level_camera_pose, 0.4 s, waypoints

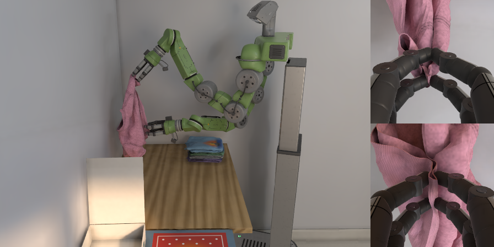R -196 619 1676, -97 17 16, -16 0 -99, 0, tips 18 -7 148, 18 8 148, -18 8 148, -18 -7 149. L -239 345 1675, -68 72 -13, -1 -18 -98, 0, tips 19 3 147, 18 -6 148, -18 -11 145, -18 4 146. Base. Camera 910, 0 33 94, 100 1 0
R451655669403517516484500401000t500500500i500500500m500500500r500500500 L440586669432572487499482402000t500500500i500500500m500500500r500500500 B500500500

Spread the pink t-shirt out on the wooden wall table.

R451654670403518516485502401000t500530480i500458470m500458470r500542469 L440586668431572488497481402000t500473483i500541470m500535478r500466475
